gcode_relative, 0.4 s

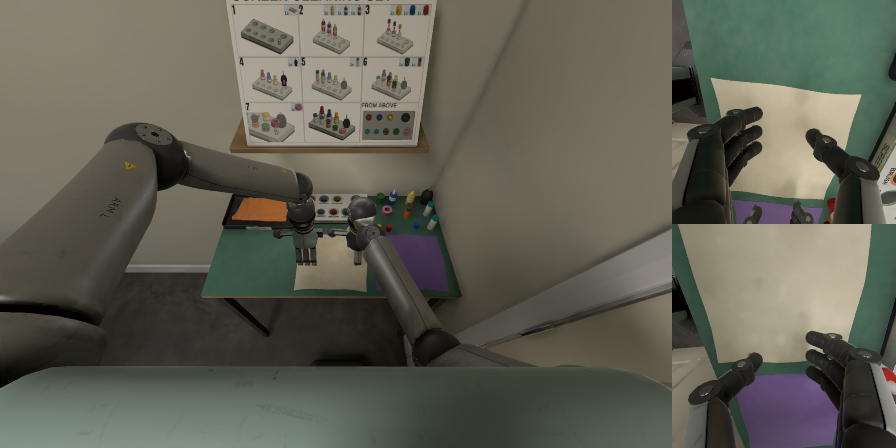R 523 -69 63, 2 0 -100, 100 -1 2, 49, tips 0 -34 145, 23 33 147, 0 33 147, -23 33 147. L 524 94 64, -3 0 -100, 100 0 -3, 50, tips 0 35 145, 23 -33 147, 0 -33 147, -23 -33 147. Base. Head 0 54. Camera 128 -1 786, 58 0 -81, 0 -100 0

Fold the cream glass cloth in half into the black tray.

T1 G91 G1 X-1.1 Y1.9 Z-19.7 A0.0 B0.0 C0.0 S49.9
T2 G91 G1 X0.8 Y2.4 Z-20.7
